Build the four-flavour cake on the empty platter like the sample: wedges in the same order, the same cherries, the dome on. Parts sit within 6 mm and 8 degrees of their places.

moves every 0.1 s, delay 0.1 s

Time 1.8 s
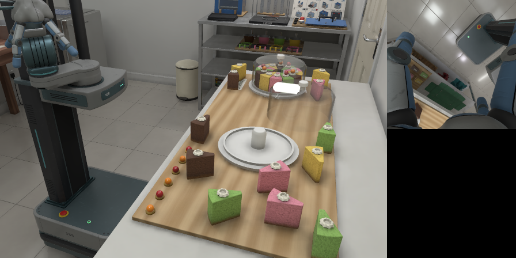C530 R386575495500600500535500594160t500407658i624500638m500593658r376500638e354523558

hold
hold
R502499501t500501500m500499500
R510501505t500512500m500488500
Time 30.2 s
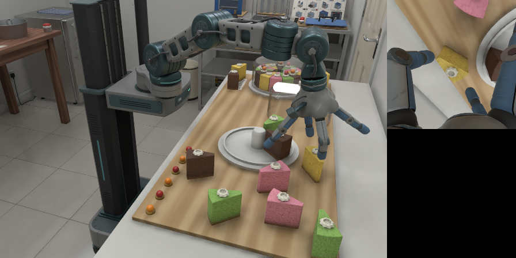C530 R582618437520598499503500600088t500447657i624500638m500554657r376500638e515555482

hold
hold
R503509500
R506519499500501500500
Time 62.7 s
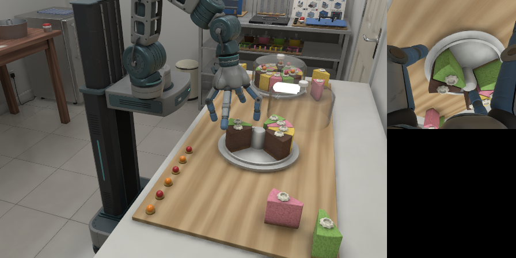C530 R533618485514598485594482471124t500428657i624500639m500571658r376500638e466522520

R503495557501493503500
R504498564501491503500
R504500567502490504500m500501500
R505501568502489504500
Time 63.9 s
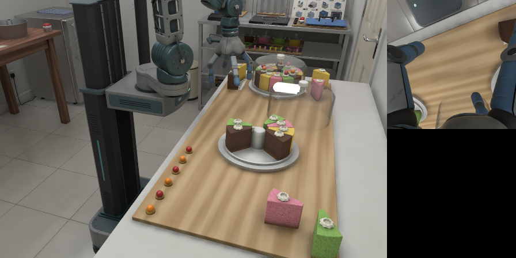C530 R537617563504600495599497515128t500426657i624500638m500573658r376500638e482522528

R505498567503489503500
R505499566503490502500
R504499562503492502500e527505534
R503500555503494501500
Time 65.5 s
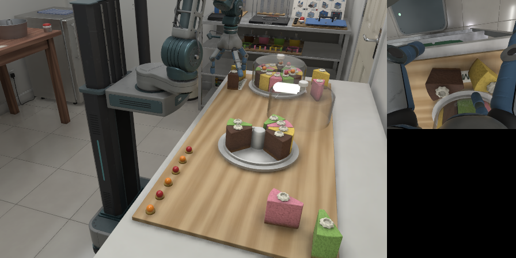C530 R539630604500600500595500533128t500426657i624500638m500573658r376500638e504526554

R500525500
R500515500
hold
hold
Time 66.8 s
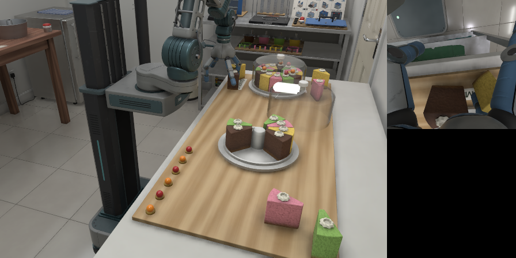C530 R531635607500600500595500532128t500426657i624500638m500573658r376500638e503526557

R502485499
R504474498
R502466500
R500465500
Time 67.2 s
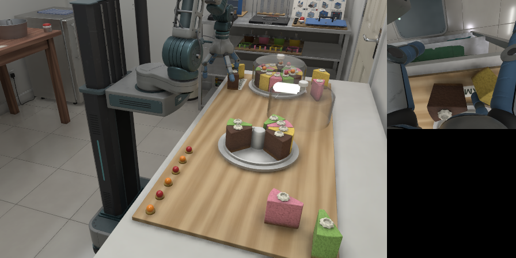C530 R531627607500600500595500533128t500426657i624500638m500573658r376500638e501524552

R500470500
R500483500
R500494500
hold
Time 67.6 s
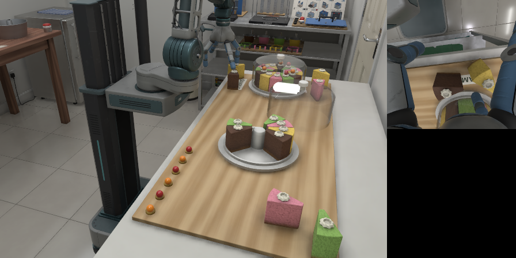C530 R531617607500600500595500533128t500426657i624500638m500573658r376500638e499523549

hold
hold
R502491502t500512500m500489500
R506483505500501499500
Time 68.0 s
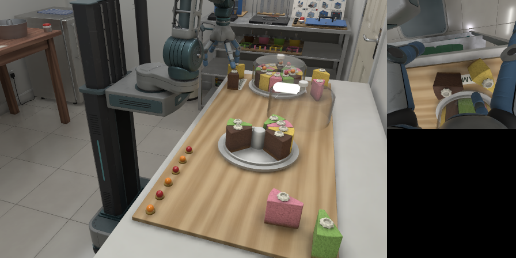C530 R532615607500600500595500532118t500432657i624500638m500569658r376500638e499523549

R514488511501501498500t500512500m500489500
R522498518501501498500t500512500m500489500
R532505526501502497500t500505500m500490500
R537507530501503496500t500505500m500496500
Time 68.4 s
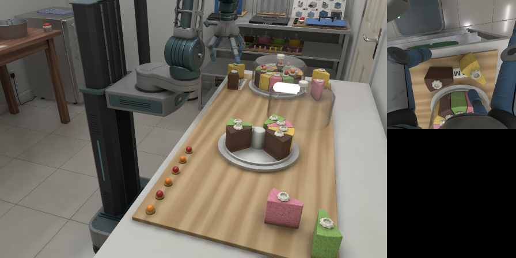C530 R540614614503600501595497531095t500444657i624500638m500558658r376500638e504524555

R531511526501503496500t500501500
R521514518t500504500i499500501m500497500r501500501
R511510508t500502500i500500499m500497500r500500499
Rt500502500i499500501m500496500r501500501
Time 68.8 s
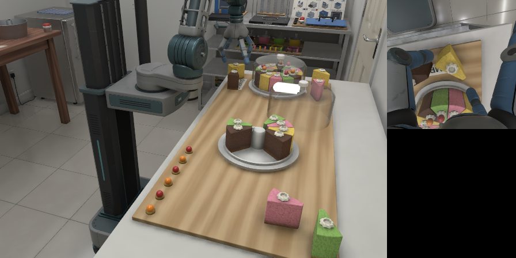C530 R550618622506600501596494528089t500447657i623500639m500555658r377500639e510527564

Rt500499500i501500499m500499500r499500499
Rt500499500
Rt500499500
R500505500
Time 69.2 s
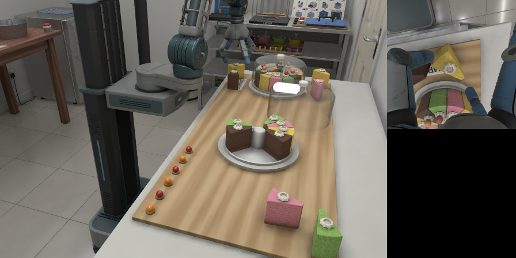C530 R550618622506600502596493528088t500446657i624500638m500553658r375500638e510527564

R501514500
R501521500
R501523500t500501500
R501517500e503507505
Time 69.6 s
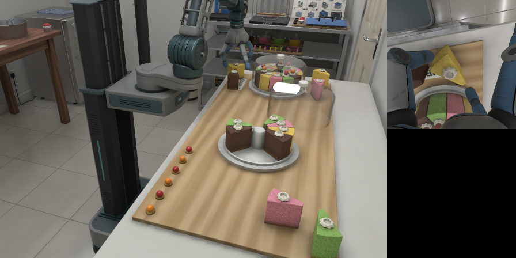C530 R550626622506600502596494528088t500446657i624500638m500553658r375500638e511529567

R501508500
hold
hold
Rt500505500m500495500
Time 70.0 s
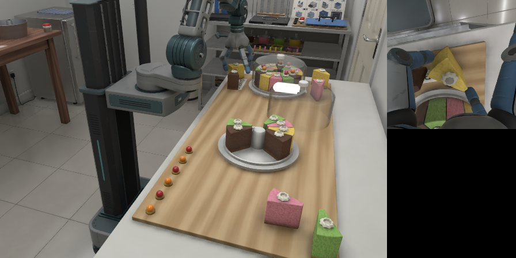C530 R551628622506600502596494528088t500447657i624500638m500553658r375500638e512530567

hold
Rt500505500m500495500
Rt500505500m500494500
Rt500505500m500494500
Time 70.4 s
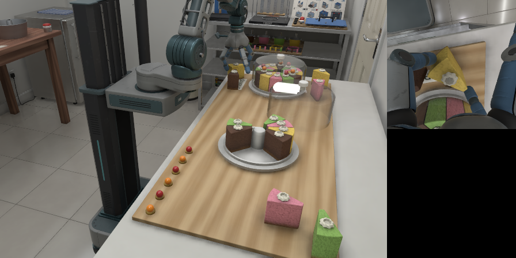C530 R551628622506600502596493528075t500453658i624500638m500547658r375500638e512530567

Rt500505500m500494500
Rt500501500m500497499r501500501
Rt500502499i498500502m500496498r503500502
Ri496500503r504500503
Rt500503499i496500504m500495499r504500504
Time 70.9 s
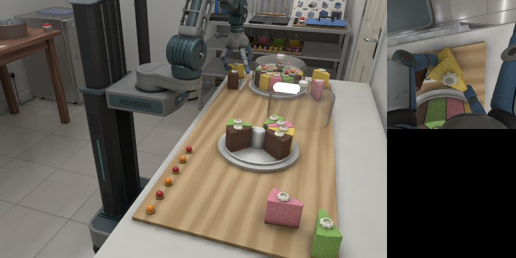C530 R551628622506600502596493528072t500454657i622500640m500545657r379500640e512530567

Ri496500503r505500504
Rt500503500i495500504
Ri496500503r504500503
R500498500i496500503r503500502
R500488499
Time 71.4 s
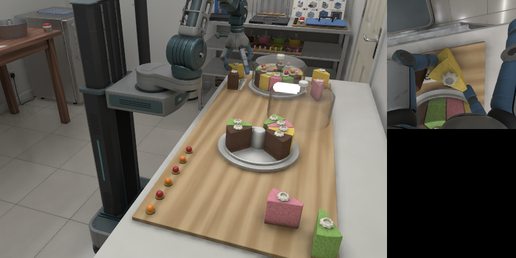C530 R551628622506600502596494528071t500455657i617500644m500545657r383500644e512530567

R499474496
R499459489
R498450480500499500500
R497448465500497500500
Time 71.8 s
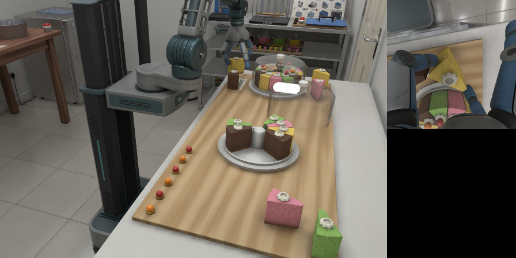C530 R550612618507600502596493529070t500455657i615500645m500544657r385500645e507526559

R496453451500496500500
R495462439499496500500
R494472433499496500500
R493481430499495500500
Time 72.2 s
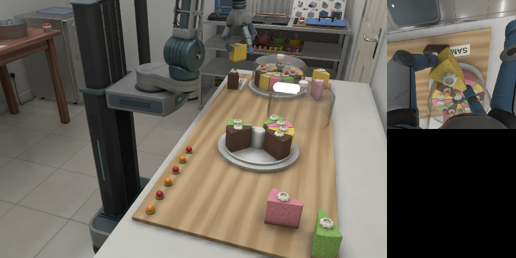C530 R549596595507600503594492534069t500456657i615500645m500544657r385500645e496522540

R493487428499494501500
R494491427499494501500
R494493427499494501500
R494495426499494500500
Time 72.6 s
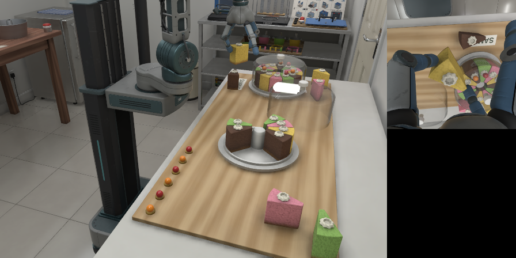C530 R546592569506600504591493542069t500456657i615500645m500544657r385500645e480522527

R493497426499494500500
R493499427499494500500
R494500427499494500500
R494500427499494500500
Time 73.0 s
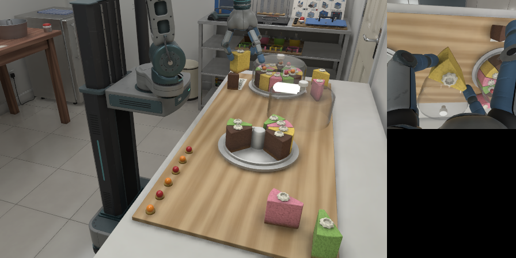C530 R544591535506600504586492551069t500456657i615500645m500544657r385500645e468522524

R494501427499494501500
R494502427499494500500e503500491
R494503427499494500500
R493503427499495500500
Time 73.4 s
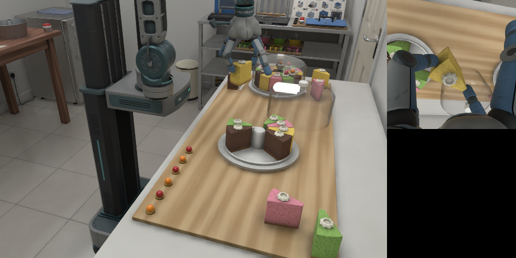C530 R541591505505600505581493559069t500456657i615500645m500544657r385500645e469522521

R495504428499495500500
R496507428499495500500
R495509428499496499500
R495513433499497499500
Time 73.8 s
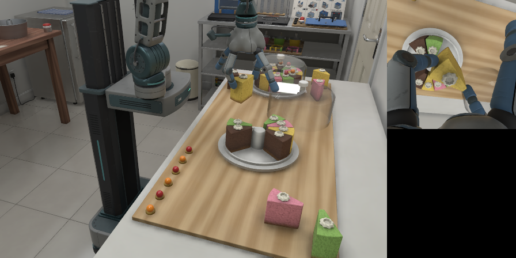C530 R539594475505600506576492564069t500456657i615500645m500544657r385500645e476524511

R496517441499498500500
R498521457499499500500
R500521473
R500514488
